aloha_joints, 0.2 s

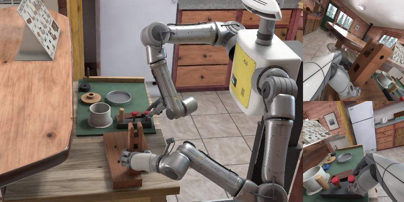R joints 102 12 -128 112 -105 94 64, 480 -167 87, 75 -17 -64, -22 -97 0, 12, tips 15 30 135, 17 71 136, 7 47 80, -11 43 72. L joints 10 42 -13 120 66 -43 55, 597 190 142, 4 -91 -42, -100 -4 0, 48, tips 13 -19 134, 25 -83 135, 6 -82 135, -11 -84 131. Torso joints 797. Base. Camera 812 1472 1163, -18 -84 -52, -98 18 5
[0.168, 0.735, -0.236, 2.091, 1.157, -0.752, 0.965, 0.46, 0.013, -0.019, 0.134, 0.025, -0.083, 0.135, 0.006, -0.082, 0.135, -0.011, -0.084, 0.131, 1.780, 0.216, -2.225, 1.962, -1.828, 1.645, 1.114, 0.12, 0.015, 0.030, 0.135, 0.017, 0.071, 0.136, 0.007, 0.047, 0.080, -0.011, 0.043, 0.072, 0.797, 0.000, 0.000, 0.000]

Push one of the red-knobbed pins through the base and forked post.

[0.168, 0.735, -0.235, 2.091, 1.157, -0.752, 0.966, 0.28, 0.015, -0.029, 0.134, 0.025, -0.073, 0.135, 0.006, -0.077, 0.135, -0.011, -0.074, 0.131, 1.781, 0.216, -2.225, 1.963, -1.828, 1.645, 1.115, 0.00, 0.016, 0.035, 0.135, 0.017, 0.066, 0.136, 0.007, 0.047, 0.080, -0.011, 0.043, 0.072, 0.797, 0.000, 0.000, 0.000]
